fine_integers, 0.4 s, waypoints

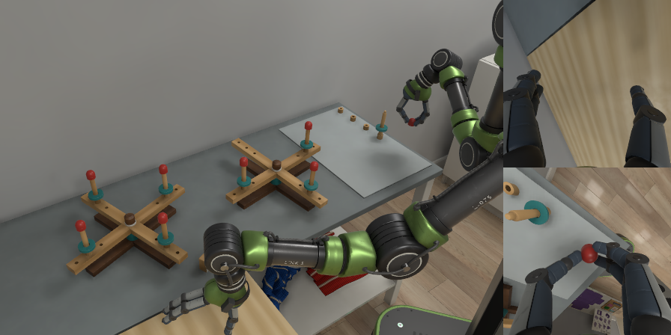R 259 -498 142, -4 0 -100, -100 -1 4, 14, tips 0 -15 143, 12 16 146, -12 16 146. L 673 472 135, 49 20 -85, -78 -33 -53, 126, tips 0 75 145, 12 -74 147, -12 -74 147. Base. Camera 398 1017 1033, 22 -76 -62, -96 -29 1
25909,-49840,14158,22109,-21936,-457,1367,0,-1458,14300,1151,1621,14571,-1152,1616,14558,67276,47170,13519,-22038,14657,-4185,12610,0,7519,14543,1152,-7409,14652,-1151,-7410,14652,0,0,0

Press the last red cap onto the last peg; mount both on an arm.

35289,-55873,15283,21600,-22279,-697,11,0,1247,12749,1152,-841,13461,-1151,-862,13414,67298,47140,13522,-22040,14655,-4193,12610,0,7519,14543,1152,-7410,14652,-1152,-7410,14652,-2,-7,1
